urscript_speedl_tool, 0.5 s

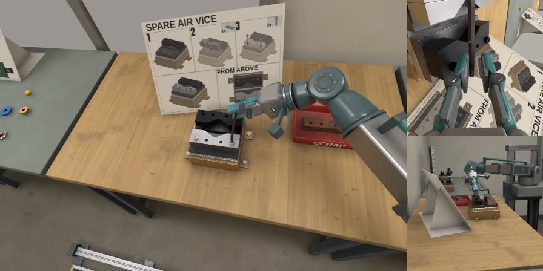R 25 499 380, -85 50 18, -49 -87 11, 15. Base. Camera 638, -11 84 52, 99 12 0

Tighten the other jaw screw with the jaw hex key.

speedl(in_tool([0.000, 0.000, 0.000, 0.00, -0.01, 0.01]), a=5)
rq_move(255)
set_base([0.000, 0.000, 0.000])
